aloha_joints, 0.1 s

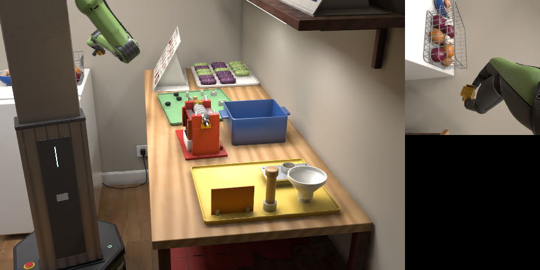R joints -18 33 120 -35 -17, 475 -317 208, 57 -49 -65, 77 58 24, 11, tips 15 30 124, 15 66 125, 6 45 63, -10 43 55. Torso joints 907. Base. Camera -1900 54 763, 85 -34 -40, -37 -93 -1
[-0.320, 0.577, 2.096, -0.604, -0.296, 0.11, 0.015, 0.030, 0.124, 0.015, 0.066, 0.125, 0.006, 0.045, 0.063, -0.010, 0.043, 0.055, 0.907, 0.000, 0.000, 0.000]

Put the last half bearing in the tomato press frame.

[-0.280, 0.535, 2.213, -0.749, -0.502, 0.00, 0.017, 0.047, 0.118, 0.018, 0.048, 0.119, 0.006, 0.045, 0.062, -0.010, 0.043, 0.055, 0.907, 0.000, 0.000, 0.000]
